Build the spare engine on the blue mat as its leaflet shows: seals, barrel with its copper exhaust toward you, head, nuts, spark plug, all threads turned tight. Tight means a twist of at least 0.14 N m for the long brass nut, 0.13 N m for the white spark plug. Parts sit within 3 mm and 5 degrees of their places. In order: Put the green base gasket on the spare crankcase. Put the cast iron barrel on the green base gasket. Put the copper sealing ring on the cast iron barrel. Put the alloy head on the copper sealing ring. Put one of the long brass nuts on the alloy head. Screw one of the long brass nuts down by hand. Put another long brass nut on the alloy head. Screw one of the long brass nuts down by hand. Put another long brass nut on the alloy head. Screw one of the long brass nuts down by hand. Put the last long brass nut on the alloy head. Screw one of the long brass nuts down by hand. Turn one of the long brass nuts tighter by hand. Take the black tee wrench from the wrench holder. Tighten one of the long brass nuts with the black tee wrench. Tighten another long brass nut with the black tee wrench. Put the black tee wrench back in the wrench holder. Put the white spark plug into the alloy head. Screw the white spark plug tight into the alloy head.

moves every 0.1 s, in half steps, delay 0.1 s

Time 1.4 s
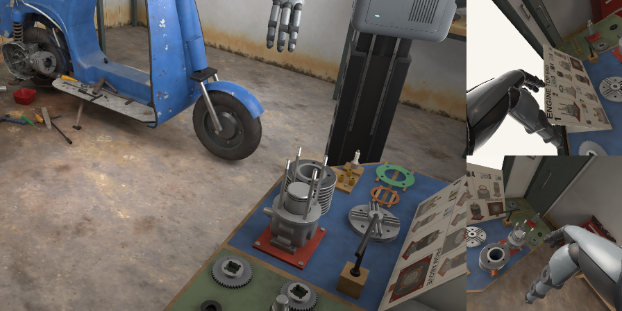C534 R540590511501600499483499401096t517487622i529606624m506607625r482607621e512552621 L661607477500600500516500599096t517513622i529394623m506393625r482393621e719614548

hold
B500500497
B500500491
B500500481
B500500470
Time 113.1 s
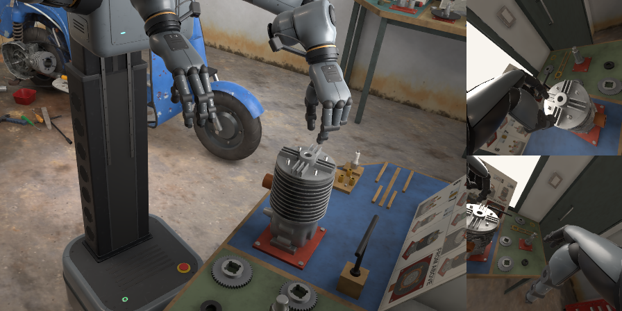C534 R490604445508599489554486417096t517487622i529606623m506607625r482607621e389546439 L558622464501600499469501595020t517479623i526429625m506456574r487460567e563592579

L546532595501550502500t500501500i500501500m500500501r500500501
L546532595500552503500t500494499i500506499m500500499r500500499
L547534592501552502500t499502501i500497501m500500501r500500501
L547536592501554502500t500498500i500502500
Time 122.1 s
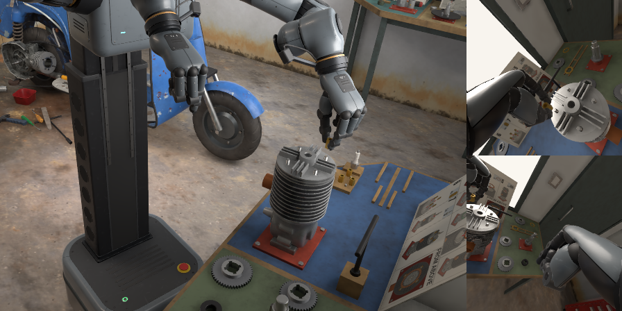C534 R490604445508599489554486417000t524544581i523547624m506544575r487541567e390546439 L563624456499600500443500582001t517466624i524443625m506455563r486457556e561595565

hold
L500502500
hold
hold
L498502501
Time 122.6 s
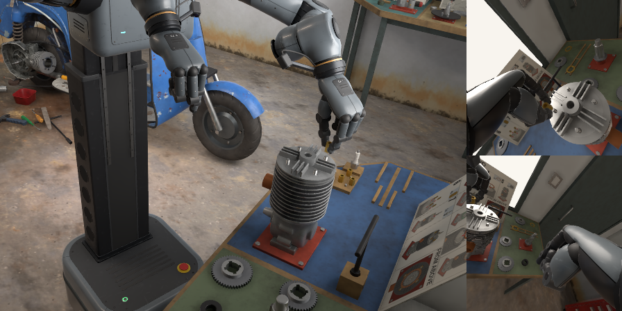C534 R490604445508599489554486417000t524544581i523547624m506544575r487541567e390546439 L563625456500600499442500581001t517466624i524443625m506455563r486457556e561596565

L498506501
L498508501
L498510501
L500510500
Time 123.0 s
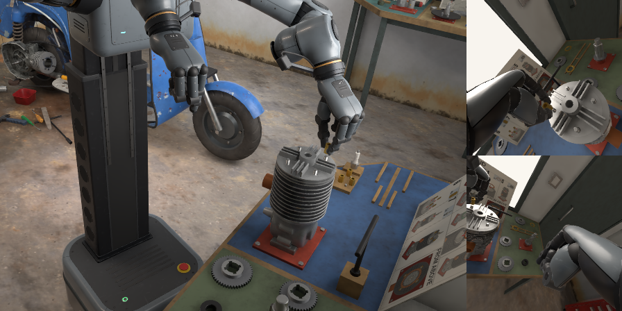C534 R490604445508599489554486417000t524544581i523547624m506544575r487541567e390546439 L562627456500600499442500581001t517466624i524443625m506455563r486457556e560597565

L500510500
L500510500
L498508501
L498506501
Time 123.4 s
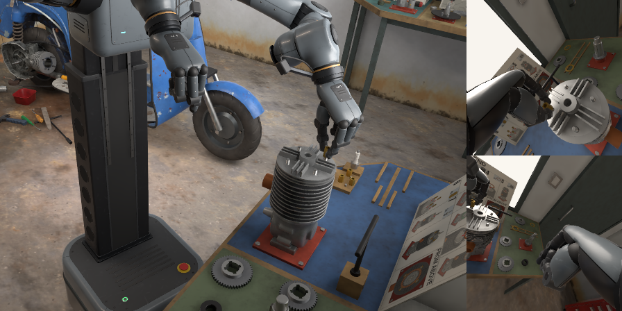C534 R490604445508599489554486417000t524544581i523547624m506544575r487541567e390546439 L562629456500600499442500581001t517466624i524443625m506455563r486457556e560598565

L500506500
L500506500
L500500500
hold
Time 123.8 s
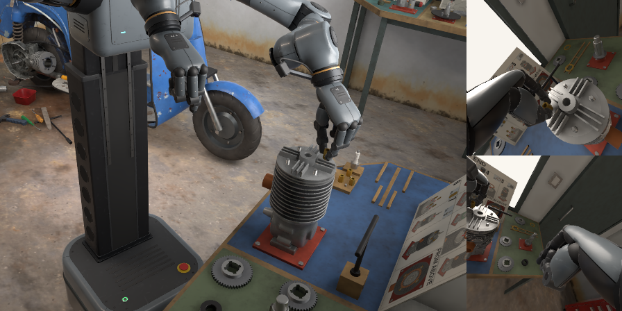C534 R489604445508599489554486417000t524544581i523547624m506544575r487541567e390546439 L562630456500600499442501581000t517466623i524443625m506455563r486457556e560598565

L500500500
hold
hold
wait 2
L500500500500526500500
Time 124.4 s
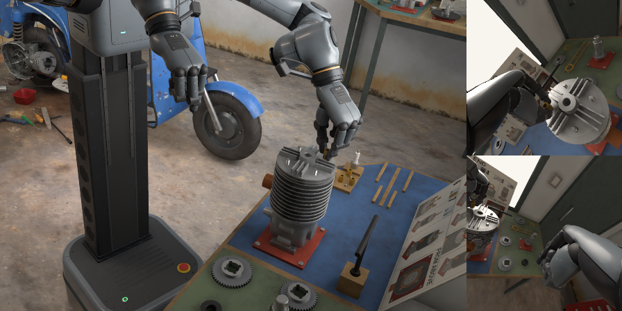C534 R490604445508599489554486417000t524544581i523547624m506544575r487541567e390546439 L562629456500600499442501581001t517466623i524443625m506455563r486457556e560598565

L500502500500568500500
L500502500500592500500
L500502500500600500500
L499502498500602500500
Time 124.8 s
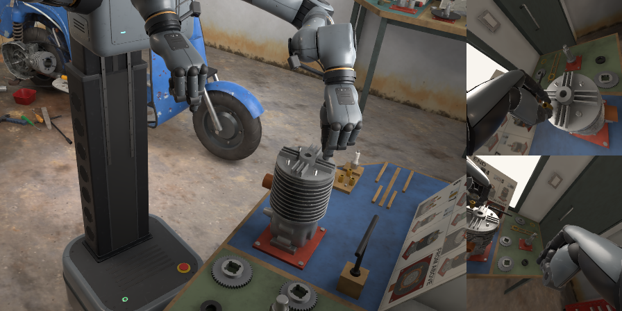C534 R490604445508599489554486417000t524544581i523547624m506544575r487541567e390546439 L562629456501600500499500600000t517466623i524443625m506455563r486457556e562593569

L499500498500602500500
L499500498500602500500
L497500500500602500500
L498498501498574501500
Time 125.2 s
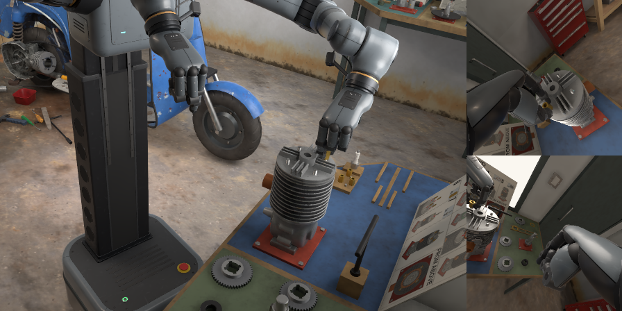C534 R490604445508599489554486417000t524544581i523547624m506544575r487541567e390546439 L562630455501600499569500573000t517466623i524443625m506455563r486457556e561590557

L498494501500534503500
L498492501
hold
hold
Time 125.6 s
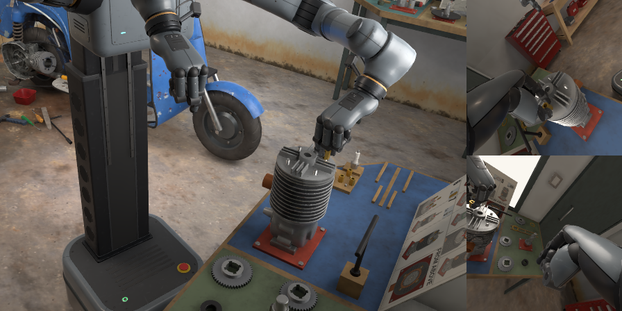C534 R490604445507599489554486417000t524544581i523547624m506544575r487541567e390546439 L562629455500600499579501562001t517466624i524443625m506455563r486457556e560589553

hold
L498498501
Lt501489497
hold
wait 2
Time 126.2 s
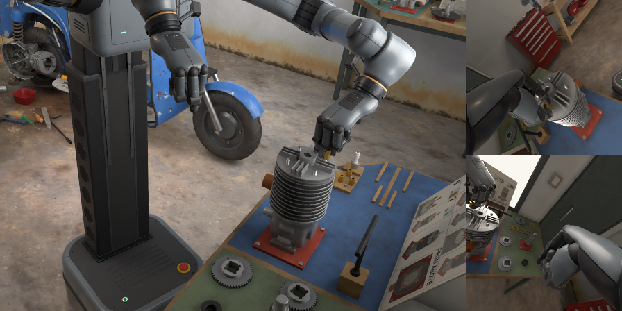C534 R490604445508599489554486417000t524544581i523547624m506544575r487541567e390546439 L562629455500600499579501562000t516466624i524443625m506455563r486457556e560589553

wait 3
Lt502490497i499510496
Lt501496499i500505499
Lt500501500i500499500
Lt500501500i500499500
L500500500t500501500i500498500
